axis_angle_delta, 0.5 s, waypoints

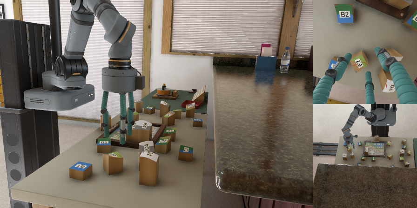R 476 -314 103, 0 1 -100, 46 89 1, 66. Base. Camera 726 -951 361, -21 95 -23, 97 22 4

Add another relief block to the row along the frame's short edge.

position: 0.5 -2.3 -1.8; rotation: -0.03 0.00 -1.00 15.4
base: 0.0 0.0 0.0
